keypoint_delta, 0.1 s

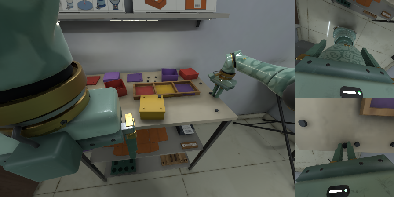R 409 393 498, -1 100 0, -38 0 93, 15. L -86 187 68, 0 100 0, 98 0 22, 110. Base. Head -13 40. Camera 414, 0 65 76, 100 0 0

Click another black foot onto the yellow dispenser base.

R483467492497500508503500494 L500500499
